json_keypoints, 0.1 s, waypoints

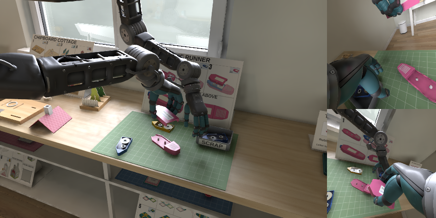R 325 -56 204, -9 6 -99, 47 88 1, 45, tips 15 14 124, 21 74 125, 4 74 125, -12 73 121. L 388 84 70, -7 -7 -99, -71 70 0, 56, tips 15 -11 124, 21 -82 126, 4 -82 125, -13 -82 121. Base. Camera 572 -697 593, -31 82 -48, 93 37 2
{"right": {"points": [335.7, -63.2, 323.2, 309.7, -84.9, 203.6, 340.1, -27.8, 204.2], "thumb": [15.2, 14.1, 124.4], "index": [21.0, 73.9, 125.2], "middle": [4.4, 73.7, 125.2], "ring": [-12.4, 73.0, 121.5]}, "left": {"points": [396.6, 92.8, 188.9, 361.0, 110.7, 69.6, 415.2, 57.6, 69.5], "thumb": [15.2, -11.4, 124.5], "index": [21.0, -82.1, 125.5], "middle": [3.8, -82.4, 125.0], "ring": [-12.8, -82.1, 121.4]}, "base": [0.0, 0.0, 0.000]}

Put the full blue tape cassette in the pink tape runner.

{"right": {"points": [336.3, -63.5, 323.1, 312.6, -79.0, 203.7, 336.6, -34.1, 204.0], "thumb": [15.1, 38.1, 120.5], "index": [21.0, 60.6, 122.5], "middle": [4.1, 67.1, 123.3], "ring": [-12.0, 68.8, 120.9]}, "left": {"points": [318.5, 52.6, 189.1, 278.7, 58.7, 69.9, 346.8, 24.4, 69.7], "thumb": [15.7, -10.5, 124.5], "index": [21.0, -83.0, 125.5], "middle": [3.8, -82.2, 125.0], "ring": [-12.8, -81.9, 121.4]}}
